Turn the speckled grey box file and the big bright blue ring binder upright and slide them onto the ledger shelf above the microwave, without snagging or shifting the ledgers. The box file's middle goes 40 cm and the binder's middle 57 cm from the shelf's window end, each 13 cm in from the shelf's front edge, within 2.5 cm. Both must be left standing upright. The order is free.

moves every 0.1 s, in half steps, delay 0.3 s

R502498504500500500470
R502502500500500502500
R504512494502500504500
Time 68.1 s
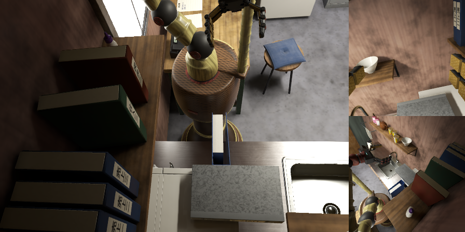C562 R521665391494520402402520510132e433673501

R510528482504502508500
R519546472506502514500
R525564461508502520500
R529578451509504524500
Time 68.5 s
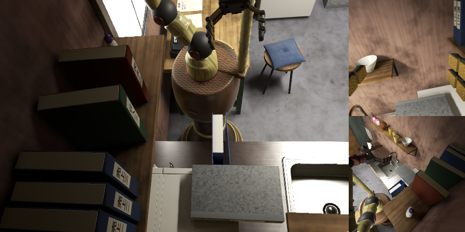C562 R521667390494521402402518510125e434672502

R531586447509506524500
R531588447509504526500
R529586449509504526500
R529586451509504526500
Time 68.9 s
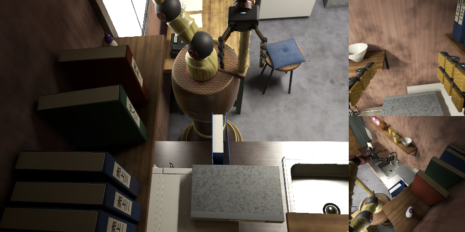C562 R526682380488525404401502513102e446667503

R529586451509504524500
R529586453509504524500
R527586455511504526500
R529586457509502526500
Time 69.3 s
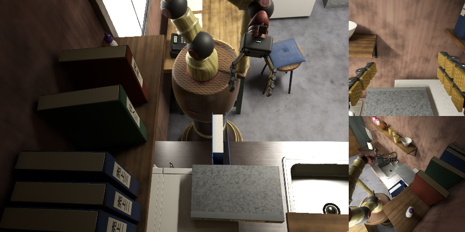C562 R533701368479529407403482516102e464659495

R529586457509502526500
R531586457509504526500
R531588459509504526500
R533588461509504526500
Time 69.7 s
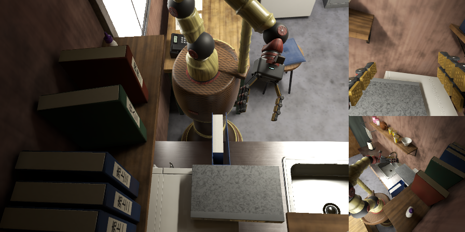C562 R540720357471531410409462517102e484655481

R535586463509504526500
R535588465509504526500
R535588467509504526500
R535588469509504526500
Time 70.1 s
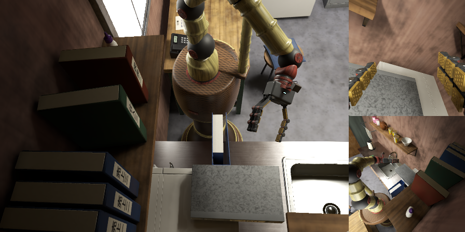C562 R546737348462531413418446516102e506657463

R537588471509502528500
R541588473509502528500
R543588475507504528500
R541590475507506528500
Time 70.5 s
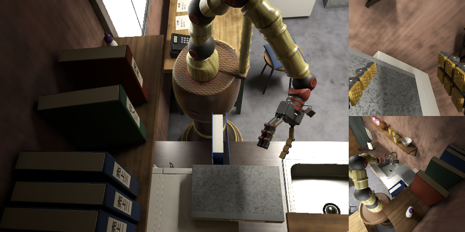C562 R554757340452529417431429515102e527666446

R541590477509504530500
R540590479509504530500
R538590481507504530500
R536590483507504530500
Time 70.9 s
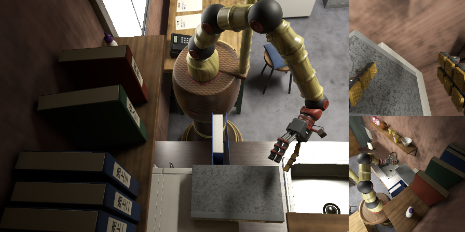C562 R565779332442523422452413511102e548682431

R534592483507504532500
R534592481509506534500
R530586483507504530500
R524574485507502526500
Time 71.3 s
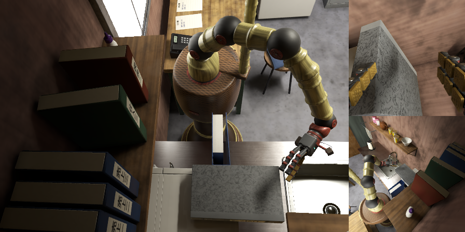C562 R574800327434513426474404506102e565705419

R516554490506502520500
R508532496502502512500
R504512500500500506500
hold
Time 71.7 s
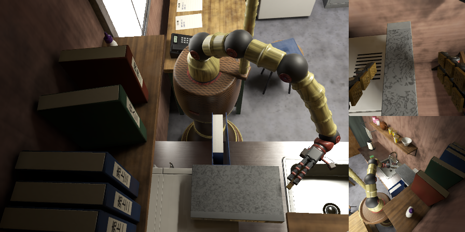C562 R581818323429503429496400501102e576731412

hold
hold
hold
hold
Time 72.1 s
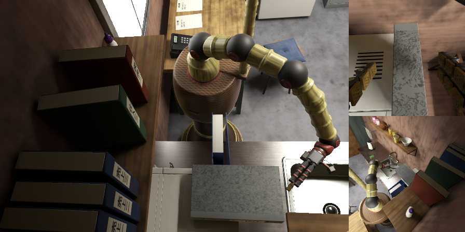C562 R582822322429500430500400500102e578740410

hold
R498492504
hold
hold
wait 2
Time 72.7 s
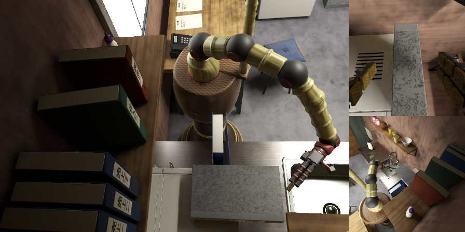C562 R582821322429500430500400500102e577739410

R492496500
R480494498
R462492491
R448492485
R438494479
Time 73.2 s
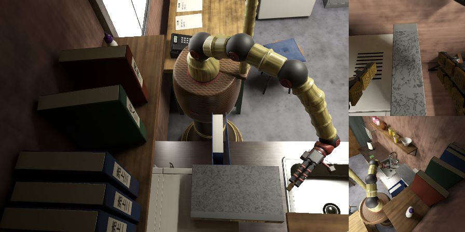C562 R581821322429500430500400500102e577739410

R432494479
R440496481
R450494485500500500500
R464496491
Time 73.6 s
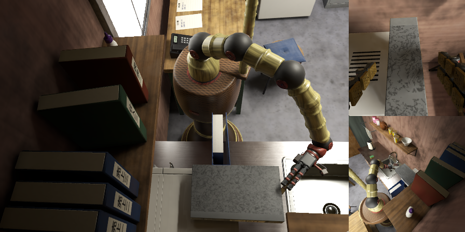C562 R571820318429500430500400500102e573735406

R478496496
R490496500
hold
R498496504
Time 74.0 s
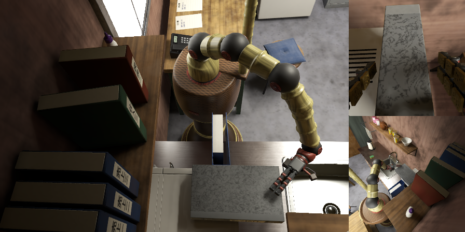C562 R560820314429500430500400500102e567733403

R498496504500500500460
R496496504500500500460
R498496504500500500460
hold
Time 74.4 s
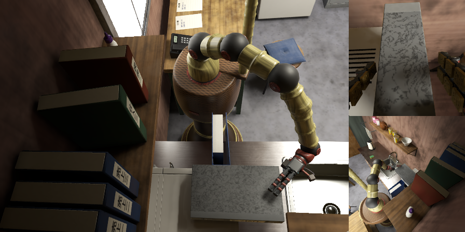C562 R559820313429500430500400500102e567732402

R500496504500500500460
R498496504500500500460
R498496504500500500460
R498496504500500500460
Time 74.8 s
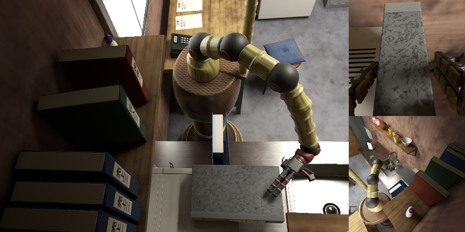C562 R559820313429500430500400500087e567732402

R498494502500500500460
R498494504500500500490
R498494504498500500490
R500494504498500500490
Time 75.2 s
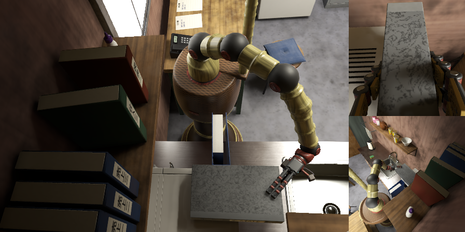C562 R559821313429500430500400499063e567732402

R498488504500500498500
R498476504498500494500
R494458504498500488500
R490434504498500480500
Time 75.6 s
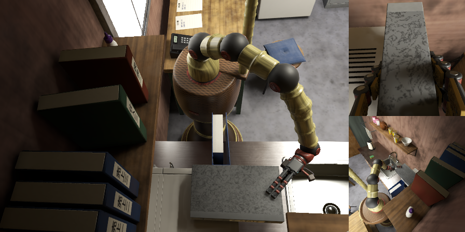C562 R559821313429500430500400500063e567732402

R482412504497500472500
R474398503497502468500
R466394505497502464500
R460394505499502464500
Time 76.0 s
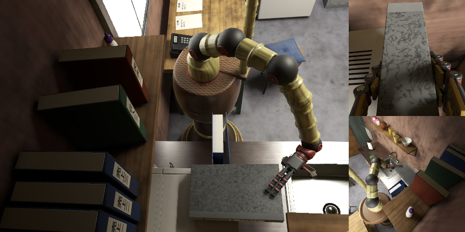C562 R558813313430506429491400500063e563722404

R454398505499502466500
R450400505499504466500
R444404505499504466500
R440408507499502466500
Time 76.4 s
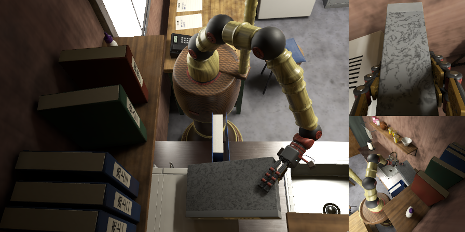C562 R551792314434524428464407501063e550695413

R432412507499504466500
R428418502499506466500
R426424498497508468500
R426432496497510470500
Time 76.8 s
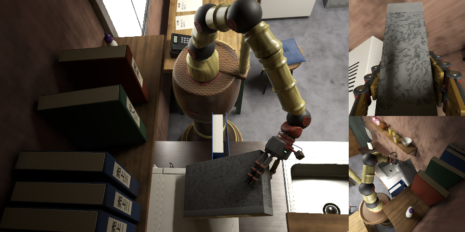C562 R539772314443541428440420503063e530674426

R424440496497512470500
R424446496495514470500
R424452498495518472500
R426458502495520472500
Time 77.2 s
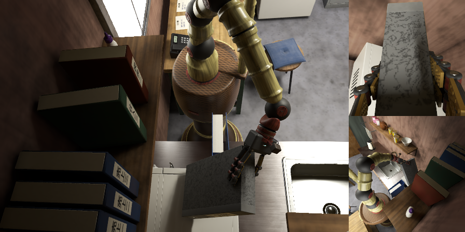C562 R522756313455555430418443508063e513662439

R432464507493520476500
R442470511492518480500
R456474511494514486500
R472480509496510492500
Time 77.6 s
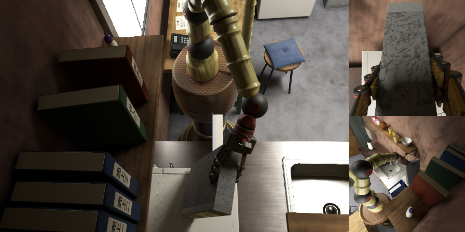C562 R506747312461563433409465520063e503657447

R486488508
R494492506498502500500
R498494504
R498494504500500502500
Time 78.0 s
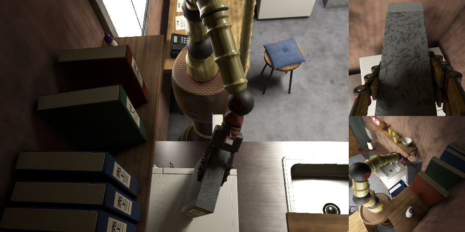C562 R498743313462565434407476529063e499656451

hold
R498488506
R500476506e502486490
R500464506e504472488
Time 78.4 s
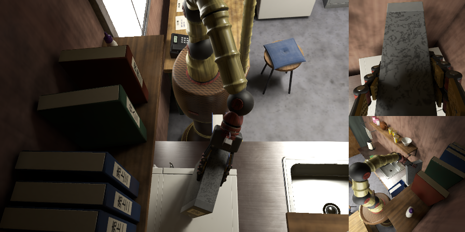C562 R497743313462565434408476530063e499656452

R500462504500500502500e504468486
R498478504e504484484
hold
hold
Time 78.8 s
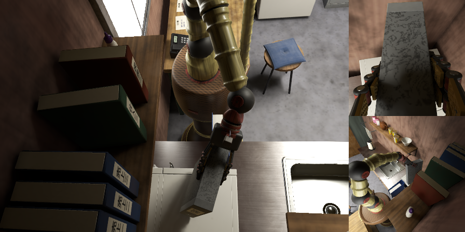C562 R497739313462565434408476530063e499652452

hold
hold
R500490508
R500482510500502500500
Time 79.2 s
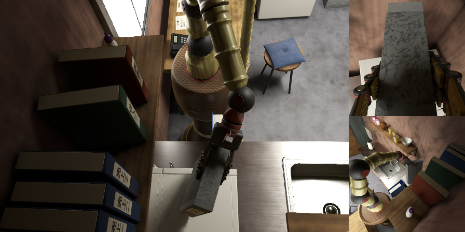C562 R497738313461565434408476530063e499650451

R498472510498506500500
R498450514498510500500
R496430518496514498500
R498408522496518496500
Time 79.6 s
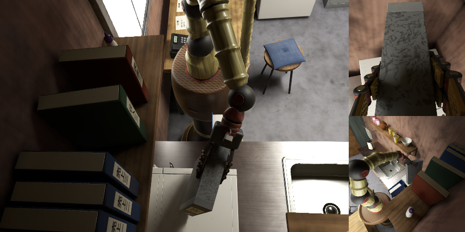C562 R497736314461565435408476531063e499650452

R495396526494520496500
R495388528492522496500
R493388528492522496500
R493390526492522496500
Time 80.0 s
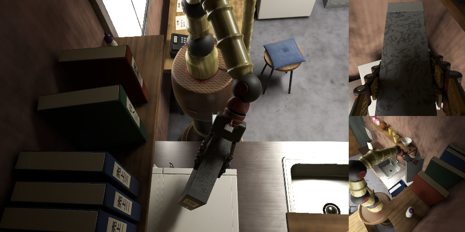C562 R497721317456566439412479542063e498648456

R493390526494522496500
R491390526494522496500
R491390528492522496500
R489390530492522496500
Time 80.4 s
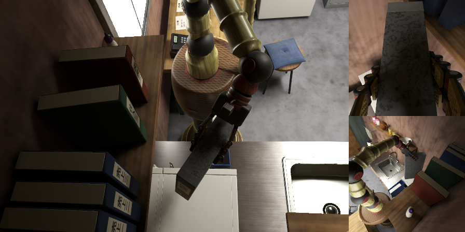C562 R496702322450566444418484555063e498647460

R487390532492524496500
R487390534492524496500
R485392534492524496500
R481394536492524496500
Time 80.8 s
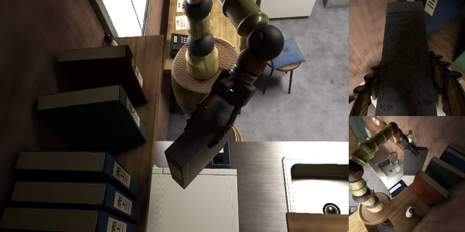C562 R495677328443567452429489569063e498646459

R477396538492524498500
R475398545492526498500
R471404551492526498500
R469422553492524500500
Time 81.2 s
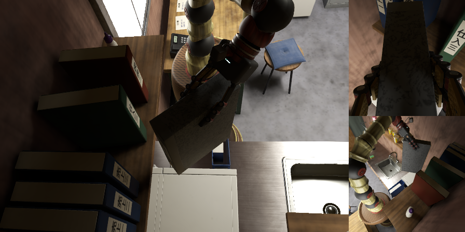C562 R492658334439568460440494580063e500646454

R469442551492522502500
R475462541494518502500
R483478530496512502500
R492490514
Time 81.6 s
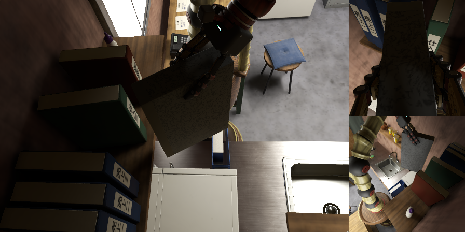C562 R486638344433568469457499590063e502647449

hold
R500496504
hold
hold
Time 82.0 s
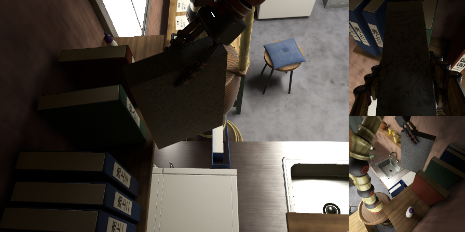C562 R483635349431567473464500593063e502647449

R496494508500500498500
R496494514500502498500
R492496522500504500500
R485498540500510502500
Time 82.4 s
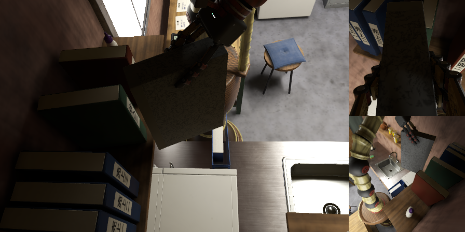C562 R483635349431567473464500593063e502647449

R479500562500518502500
R472502575500520500500
R464502579500522500500
R453498567500520498500
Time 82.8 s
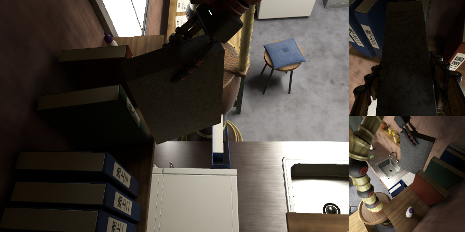C562 R481635354429567477469500595063e501647452

R441496545500518500500
R430492516500514500500
R422488496500510502500
R420486488500506502500
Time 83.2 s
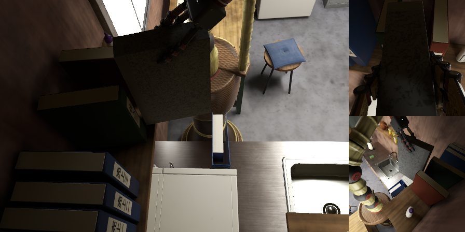C562 R474637367427567486482500598063e497645461

R418488492500504502500
R418490500
R416492504498502502500
R416494504
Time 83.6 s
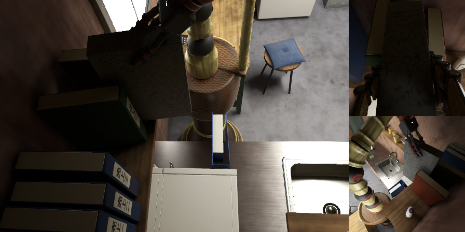C562 R458636367426567493490500599063e495645460

R416498500500500500500
R418502494
R420504492
R432506493
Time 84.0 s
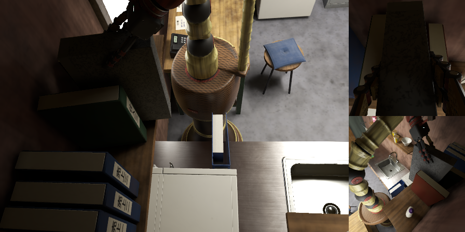C562 R439635367426567494492500600063e493645459

R452504499500498500500
R472506503
R486508506
R492510506500500500515
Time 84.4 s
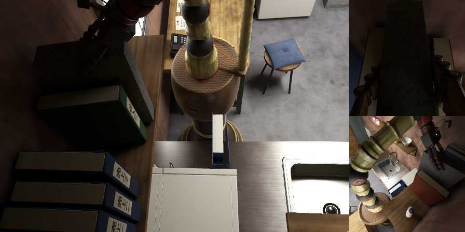C562 R423637364426567493491500600063e490646457

hold
hold
hold
hold
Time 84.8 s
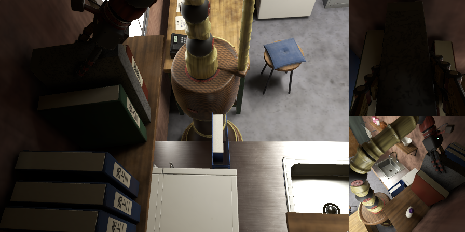C562 R420639365427567493491501600063e490645458

hold
hold
hold
hold
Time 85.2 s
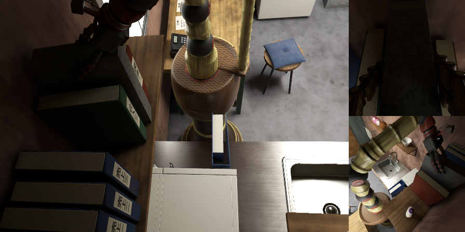C562 R420640364426567493491500600074e489646457

hold
hold
hold
hold
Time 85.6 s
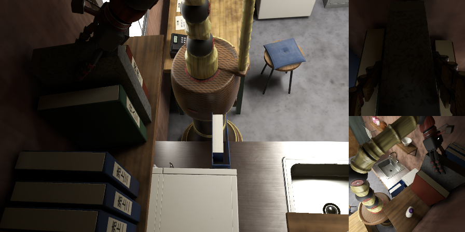C562 R420640364426567493491500600078e490646457

hold
R498498508
hold
R498498508
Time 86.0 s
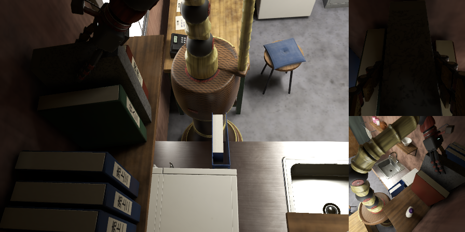C562 R420640364426567493491500600078e490646457

hold
hold
R504488504
R514478506500500502500
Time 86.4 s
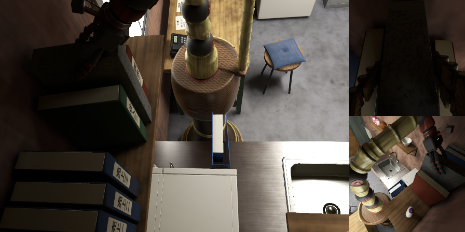C562 R420640364426567493491500600078e490646458

R530460507
R544444509500500504500
R558430509
R566424509498500504539
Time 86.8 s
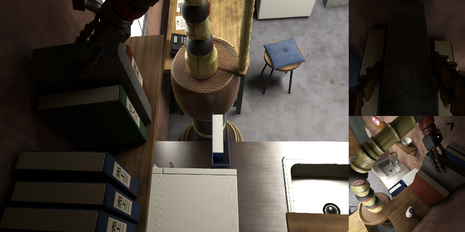C562 R421638364426567493491500600078e490646457

R566438509498502504500
R564462511498502504500
R566500511496504504500
R570532516494506502500
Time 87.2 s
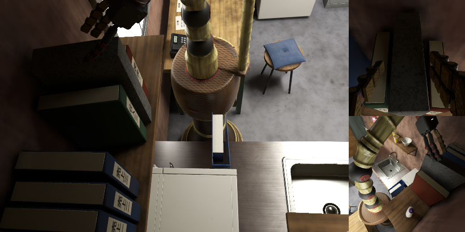C562 R435623366424565492491501600078e491647450

R568562517494508500500
R560580515496512500500
R550592507496514498500
R544598501496516496500
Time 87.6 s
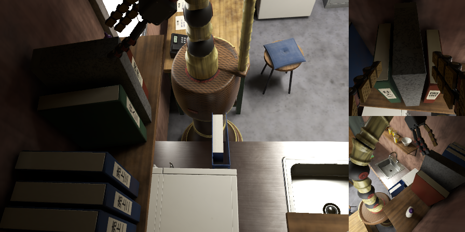C562 R448624366422563493493503600086e495646453

R538600501498518496500
R536602507498518496500
R532600511498520494500
R532598515498520494500
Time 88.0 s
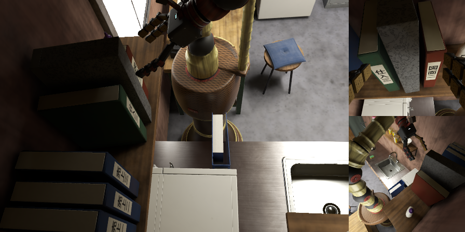C562 R461646368422562500505507600117e496645461

R530598513498522496500
R530600511498522496500
R532602509500524496500
R532602507500524496500
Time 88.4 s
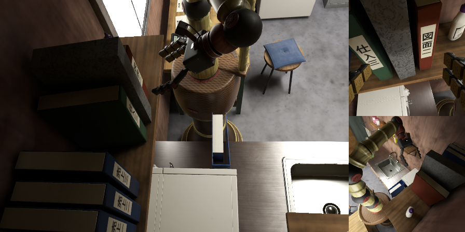C562 R469668369424564510520508598117e496646461

R530602507500526496500
R528602511500528496500
R528600513502528496500
R528600513502528496500
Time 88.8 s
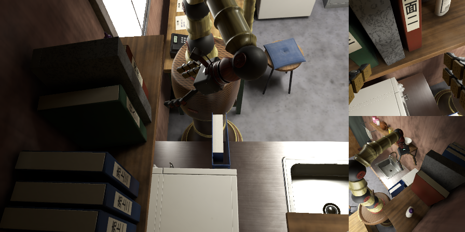C562 R476691370428565523537509592117e498647456

R530600511500528496500
R530602511500528496500
R528602511502528496500
R528602511502530496500
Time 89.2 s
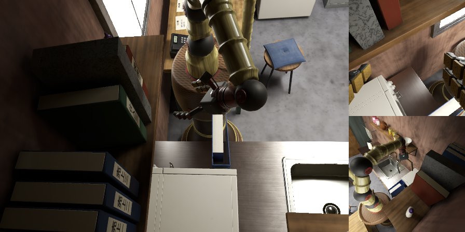C562 R482713371435565539556507582117e500650446

R528602509500530496500
R526602511500530496500
R526602513500530496500
R526600513500530496500
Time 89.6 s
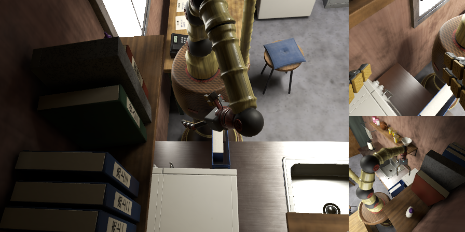C562 R489735372446566553573505568117e503656434

R526602511500530496500
R524602509498530496500
R524602511498530498500e501540434
R526602511498530498500
